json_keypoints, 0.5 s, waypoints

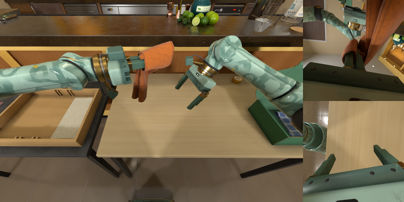R 521 -139 174, -12 46 -88, 96 26 0, 110. L 485 -3 359, 29 -96 0, 96 29 2, 5. Base. Head 0 49. Camera 178 0 531, 66 0 -75, 0 -100 0
{"right": {"points": [535.4, -194.8, 279.1, 458.0, -156.5, 173.4, 583.4, -122.2, 173.9]}, "left": {"points": [449.9, 111.7, 359.7, 497.3, 0.7, 359.6, 473.3, -6.7, 359.0]}, "base": [0.0, 0.0, 0.000], "head": [-0.001, 0.849]}

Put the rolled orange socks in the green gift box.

{"right": {"points": [535.6, -195.6, 279.6, 458.2, -157.2, 174.0, 583.6, -123.0, 174.5]}, "left": {"points": [451.4, 104.0, 347.0, 493.9, -8.7, 345.9, 476.7, -13.3, 336.7]}, "base": [0.0, 0.5, 0.000]}
